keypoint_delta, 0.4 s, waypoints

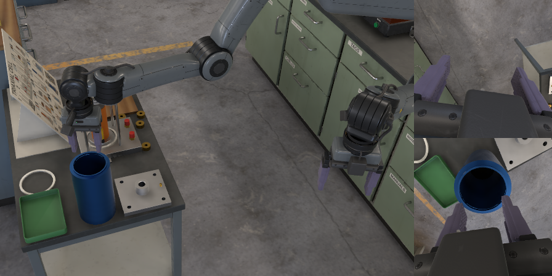R -293 919 968, 0 100 0, 100 0 2, 55. L 339 799 737, 0 100 0, -99 0 11, 94. Base. Camera 1191, 3 67 74, 100 -4 0

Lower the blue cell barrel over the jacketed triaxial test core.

R500528500 L500500500 B500500500
